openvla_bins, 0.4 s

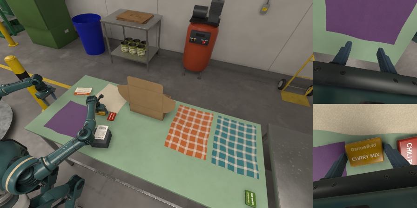R -465 67 1308, 1 46 89, 99 14 -8, 89. L -807 -21 1188, -2 67 74, -37 68 -63, 60. Base. Camera 1857, 2 -68 -74

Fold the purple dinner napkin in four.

128 127 128 128 128 128 214 128 128 128 128 128 128 139 128 128 128
